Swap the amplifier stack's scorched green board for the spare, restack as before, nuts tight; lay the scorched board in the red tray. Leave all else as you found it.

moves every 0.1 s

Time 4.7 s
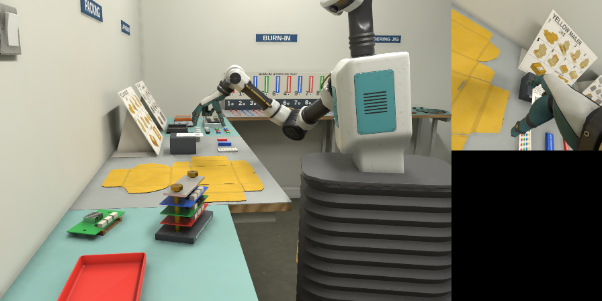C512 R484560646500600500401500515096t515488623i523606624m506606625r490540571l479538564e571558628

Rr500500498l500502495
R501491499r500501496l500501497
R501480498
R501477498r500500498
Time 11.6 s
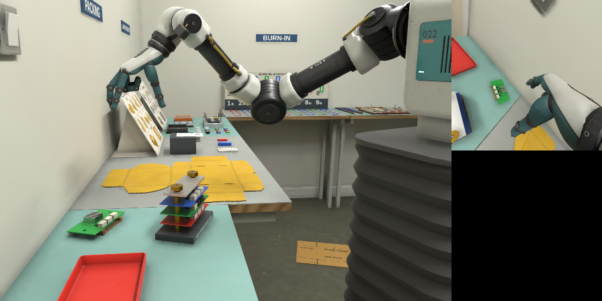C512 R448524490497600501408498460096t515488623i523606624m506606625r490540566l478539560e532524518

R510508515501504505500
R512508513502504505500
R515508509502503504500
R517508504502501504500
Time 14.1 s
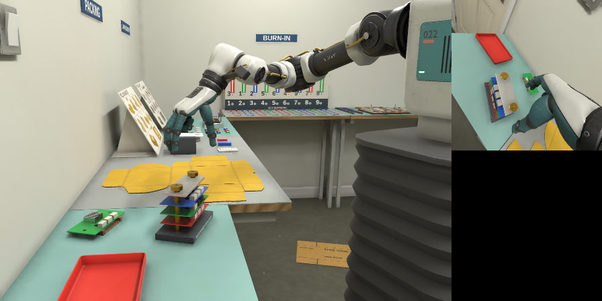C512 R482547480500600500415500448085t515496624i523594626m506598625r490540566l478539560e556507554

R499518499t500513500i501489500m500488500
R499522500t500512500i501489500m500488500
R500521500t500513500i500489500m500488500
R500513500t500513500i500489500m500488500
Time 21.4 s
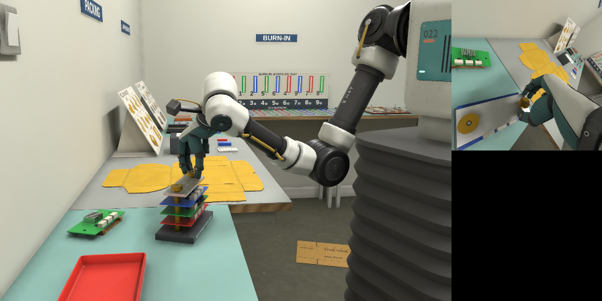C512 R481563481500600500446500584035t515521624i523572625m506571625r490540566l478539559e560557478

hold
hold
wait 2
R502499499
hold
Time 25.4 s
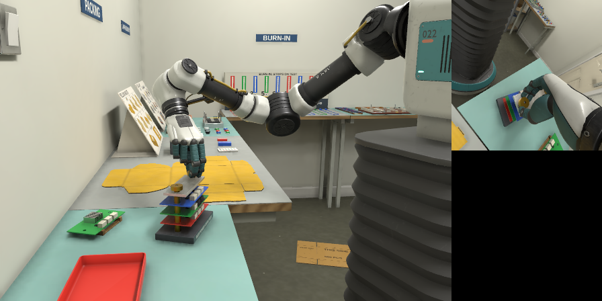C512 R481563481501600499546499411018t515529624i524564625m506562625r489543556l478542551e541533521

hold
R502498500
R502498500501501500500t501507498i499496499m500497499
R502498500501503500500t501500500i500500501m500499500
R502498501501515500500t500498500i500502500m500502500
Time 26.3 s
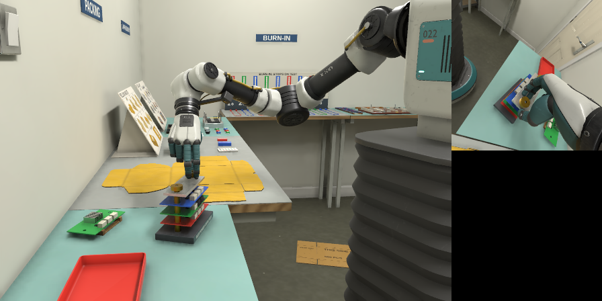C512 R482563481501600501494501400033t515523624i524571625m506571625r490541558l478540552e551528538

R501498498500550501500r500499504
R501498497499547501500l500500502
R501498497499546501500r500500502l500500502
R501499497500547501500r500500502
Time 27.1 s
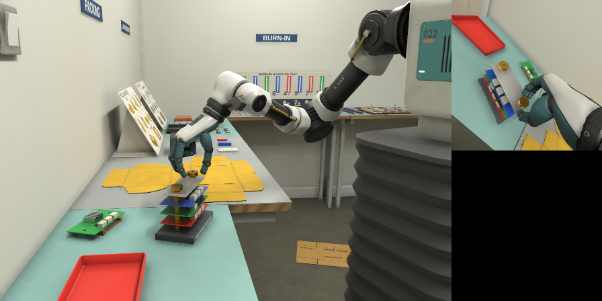C512 R482563481500600499403500475035t515522624i524572626m506572625r490541565l479539559e566544531

R500499498501547499500l500500501
R501500498501550499500
R501500497501553499500
R502500497501555499500
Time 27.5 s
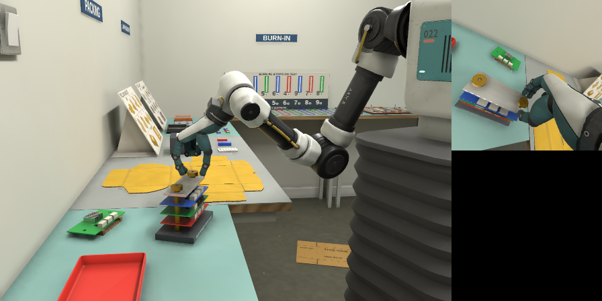C512 R482563481500600499408500539035t515522624i524572626m506572625r490541566l479539560e567558497

R501499497501556499500
R501499498501545499500
R501499498501526499500
R501499499
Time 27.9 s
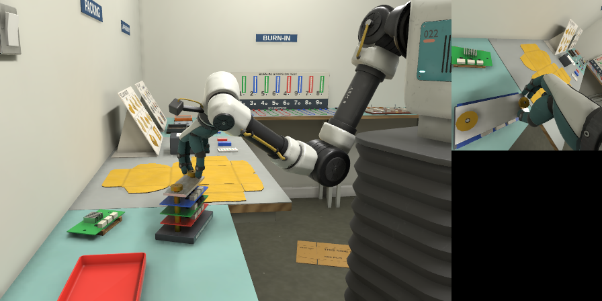C512 R482563481500600500445500584035t515522624i524572626m506572625r490541566l479539560e561557479

hold
hold
hold
Rt500505500i500493500m500495500
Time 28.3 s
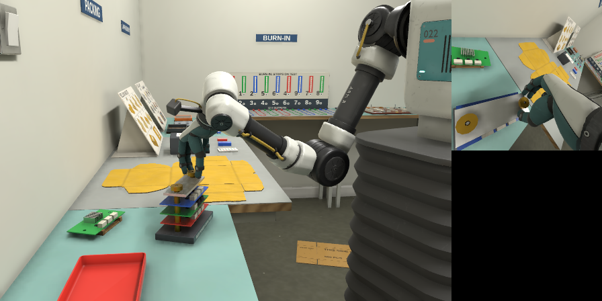C512 R482563481500600500446500584035t515522624i524572626m506572625r490541566l479539560e560557478

Rt500511500i500489500m500488500
Rt500501500i499499500m500499500
Rt501506499i499497499m500498499r500500499l500500499
Rt501509497i499495498m500497498r500500497l501500497
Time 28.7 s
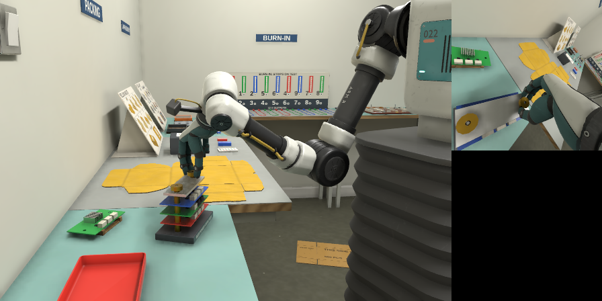C512 R482563481500600500446500584024t515527624i524566625m506567625r490541566l478539559e560557478

Rt501514497i499492498m500493498
R502498499500497500500r500500497l501501497
R501498500500479500500i499493498r500500497l501501497
R501498500500459500500i499492498
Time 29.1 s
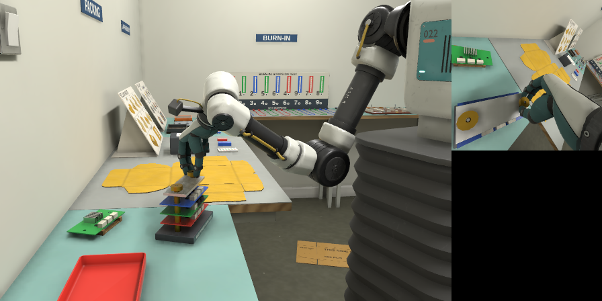C512 R482563481501600500439500579019t515530624i524565625m506564624r490541562l479540555e562557480

R501498500500446501500r500500497l500500498
R501498501500443501500t501512496l500500498
R501498500500446500500r500501497l500500498
R501498500500449500500
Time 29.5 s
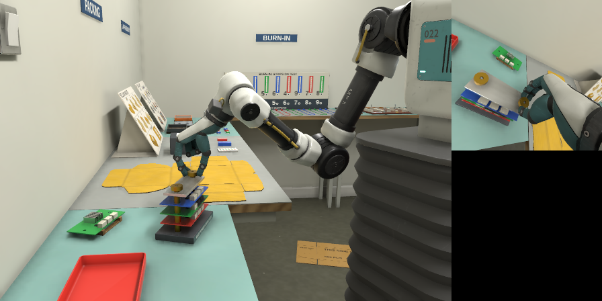C512 R482563481500600501402500520019t517530624i524564625m506563624r490541558l479540553e567557504

R501498499499451500500
R502498499499453500500t499513497r500501498l500501499
R502498499499454499500
R501498499499454499500
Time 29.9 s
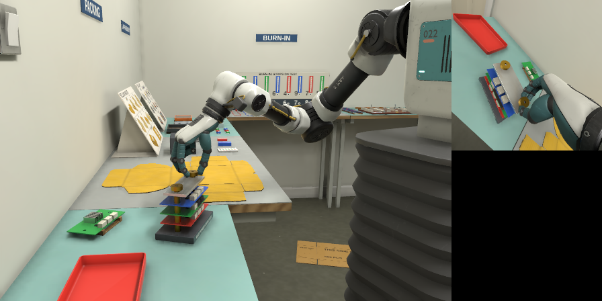C512 R482563481500600501410501457019t516531624i524565625m506564625r490542556l479541551e565537538

R501498499499454499500
R500498499499455499500t500510497m500494498r499501500l500501500
R500499500499456500500
R500499500499456500500
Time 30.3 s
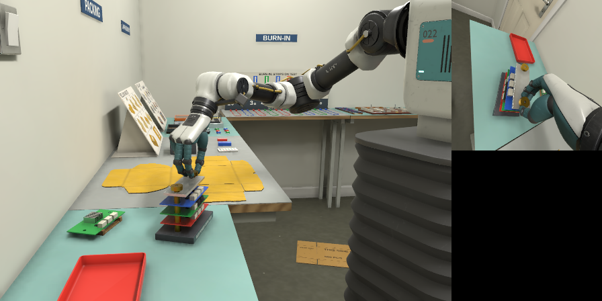C512 R482563481500600501449501414019t515531624i524565625m506565625r490543556l478542551e558521547

R500498500499453500500
R500498499499449499500
R501498499500446499500
R501498499500445500500
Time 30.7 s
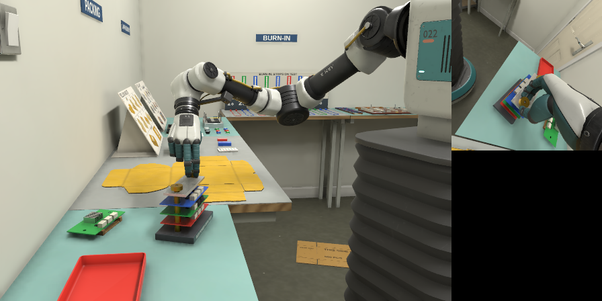C512 R481563481501600500512500401019t515531624i524565625m506564625r490543556l478542551e548530533

R501498499500459500500
R502498499
R502498500501495500500
hold
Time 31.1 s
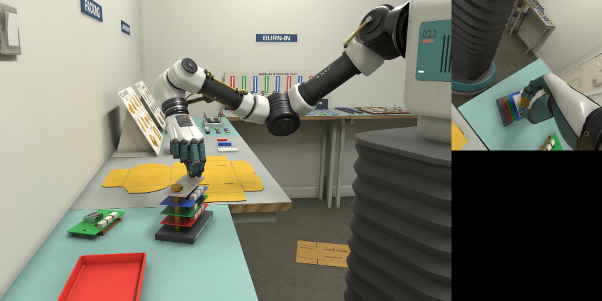C512 R481563481501600500546500411019t516530624i524564625m506563624r490543556l478542551e541533521

hold
R502498500500502500500t500507498i499496499m500498499
R502498500500507500500t500501500i500499500m500499500
R502498500500524500500t500498500i500502500m500502500
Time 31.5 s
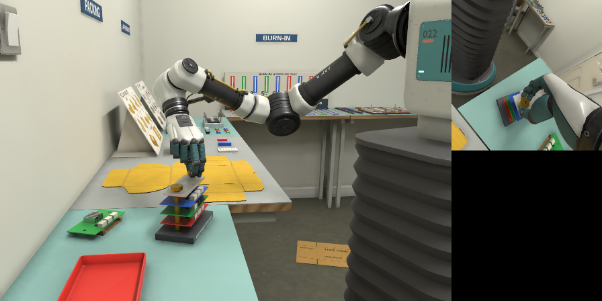C512 R481563481501600500544500410020t515529624i524564626m506564625r490543556l478542551e541533522

R501499500501542500500t500497500i500504500m500504500
R502499501501552501500t501494500i500507500m500507500r500499501l500499501
R502498500500553501500t500494500m500506500r500500503l500500503
R502498499500550501500t500496500r500500504l501498505
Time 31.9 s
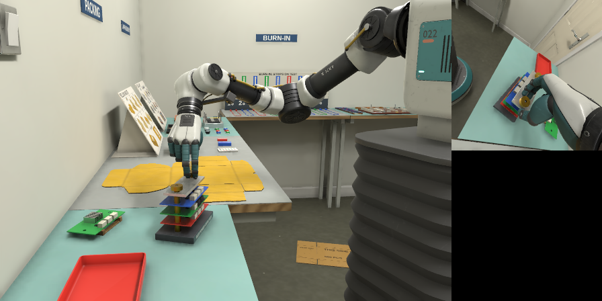C512 R482563482501600502484502401032t515523624i524571626m506570625r490542558l478541553e552526541

R501498497499547501500r500499503l501499503
R501498497499545501500r501497504l501498504
R501498497499546501500m500500501r500498505
R500499498500547500500
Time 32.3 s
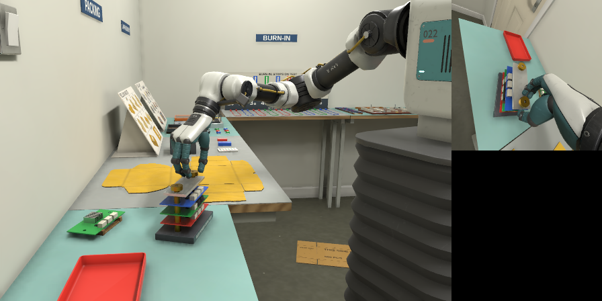C512 R482563481500600500430501429035t515522624i524572626m506572625r490540563l479539558e561522548

R500499498500547500500r500500502l500500502
R500499498501546500500r500500501
R500499498501547500500r500500501
R500499498501547500500
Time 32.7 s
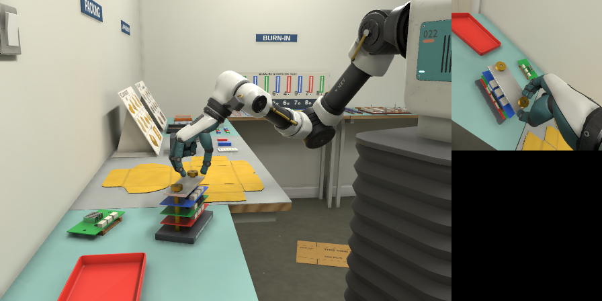C512 R482563481500600500402500483035t515522624i524572626m506572626r490540566l478539559e567547526

R501499498501547500500
R502500498501551499500
R502500498501554499500
R501500497501556499500
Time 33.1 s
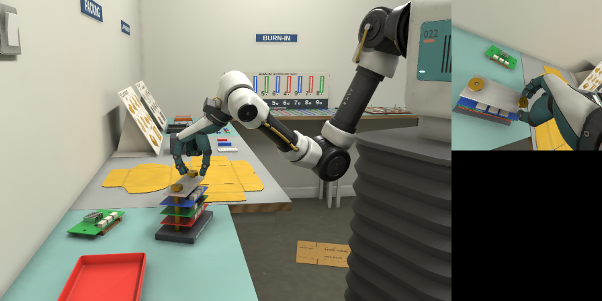C512 R482563481499600499412500547035t515522624i524572626m506572626r490540566l478539560e566559493

R501499497501553499500
R501499497501535499500
R501499498500516499500
R501499499500503499500
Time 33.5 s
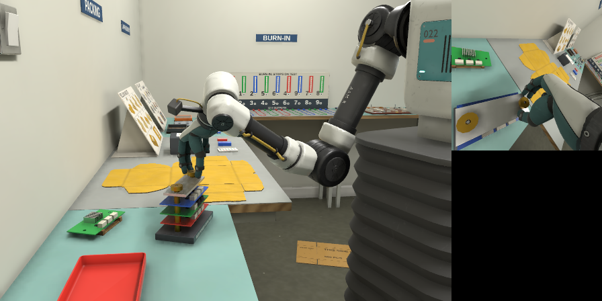C512 R482563481500600500446500584035t515522624i524572626m506572626r490540566l478539560e561557478

hold
hold
Rt500511500i500488500m500489500
Rt500504499i499497499m500497499
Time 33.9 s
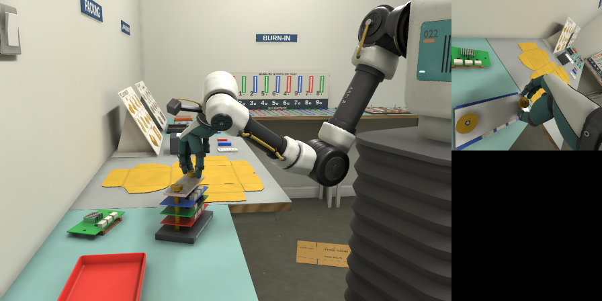C512 R482563481500600500446500584030t515524624i524569626m506569626r490540566l478539560e560557478

Rt500503500i499496499m500496499
Rt500503501i500499500
Rt500502500i500501500m500500501
Rt500504500i500502500m500501500
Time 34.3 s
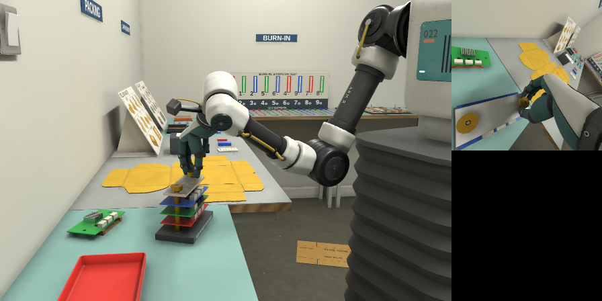C512 R482563481500600500446500584023t515529625i524566625m507567626r490540566l478539560e560557478

Rt500504499i500498500m500498500
Rt501509498i500494499m500495498r500501498l501501498
Rt501514496i499492498m499493497r500500497
Rr500500497l501500497
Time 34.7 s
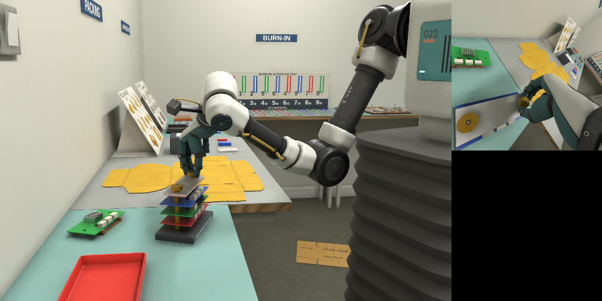C512 R482563481501600500446500584019t515530624i524564625m506565625r490540564l479540558e560557478

R501498500500489500500t501514496i499494499m500494498r500500497l500500498
R501498500500469500500r500500497l500500498
R501498501500451500500r500500497l500500498
R501498501500444501500r500500497l501501498
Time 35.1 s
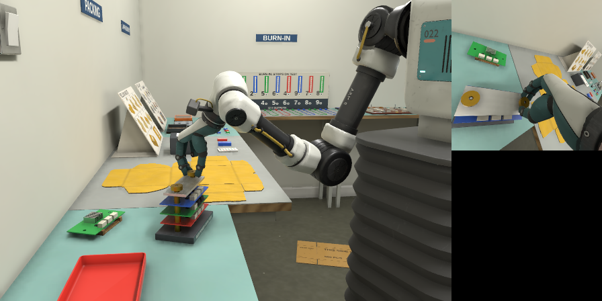C512 R482563481501600501416500554019t516530624i524564625m506564625r490540560l479540555e564558486

R501498501499444501500
R501498500499447500500r500501497l500501498
R501498500500450500500
R501498499500452500500
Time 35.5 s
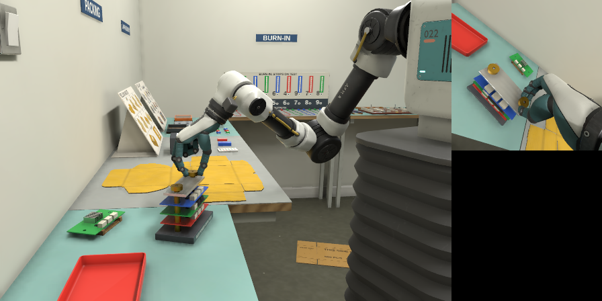C512 R482563481500600501401500487019t517530624i524564626m506564625r490541557l478541553e567552519

R501498499499454500500t498514496i499494498r500501499l500501498
R501498499499454499500
R501498499499455499500
R501498499499455499500t497513496i499492498r499501499
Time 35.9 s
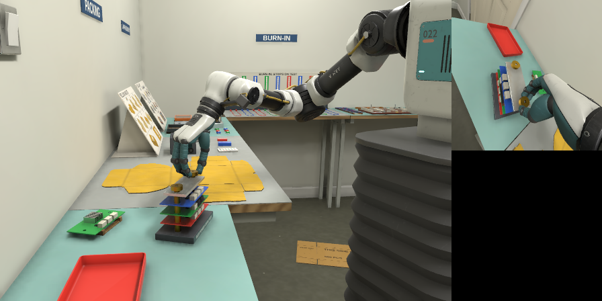C512 R482563481501600501426501433019t516532624i524565625m506566625r490542557l478542551e562528545

R500499499499455500500
R500499499499455500500
R500498499499454500500
R500498499499452499500t501512496i498493498m500493498r500501500
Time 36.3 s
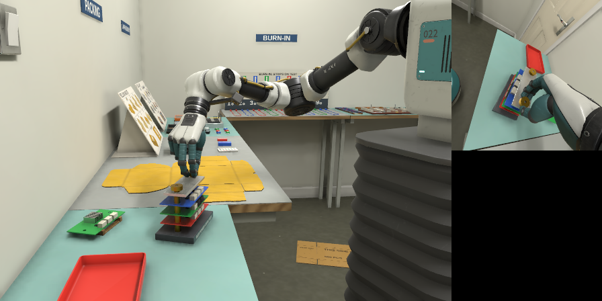C512 R482563481500600501477501403018t514532624i524564625m506566625r490542556l478542551e555523544

R500498499499448499500
R500498499500445500500
R501498498500451500500
R501498498500470500500
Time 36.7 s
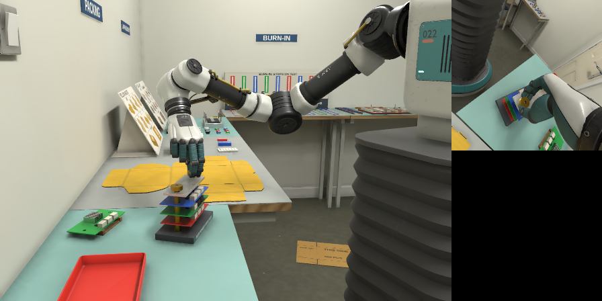C512 R481563481501600500542499409019t515530624i523564625m506565625r490543556l478542551e543532525

hold
R502498500
hold
Rt500512497i499495499m500496499
R501498499501501500500t500505499i500498500m500498500
